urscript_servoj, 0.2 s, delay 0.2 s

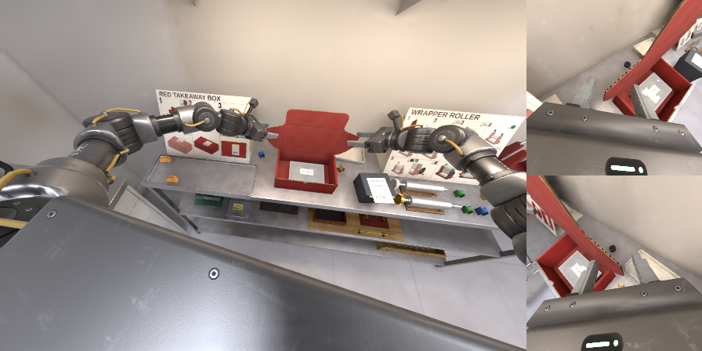R joints 66 33 -72 62 -40 14 -127, 723 -178 194, 42 70 -57, 86 -51 0, 60. L joints 61 42 -77 94 -25 -18 -105, 666 160 195, 62 -54 -57, -66 -75 0, 61. Torso joints 905. Base. Head 17 57. Camera 117 20 727, 52 16 -84, 30 -96 0
servoj([1.1435, 0.5754, -1.2535, 1.0805, -0.6970, 0.2471, -2.2212]) # right
rq_move(116) # right
servoj([1.0560, 0.7289, -1.3465, 1.6343, -0.4351, -0.3169, -1.8293]) # left
rq_move(113) # left
set_torso([0.905])
set_base([0.000, 0.000, 0.0000])
set_head([0.2996, 0.9951])

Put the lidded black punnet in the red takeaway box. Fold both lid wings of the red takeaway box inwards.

servoj([1.1430, 0.5665, -1.2564, 1.0684, -0.6931, 0.2470, -2.2240]) # right
servoj([1.0551, 0.7196, -1.3475, 1.6195, -0.4315, -0.3133, -1.8338]) # left
set_base([0.000, 0.000, -0.0004])
set_head([0.3010, 0.9940])
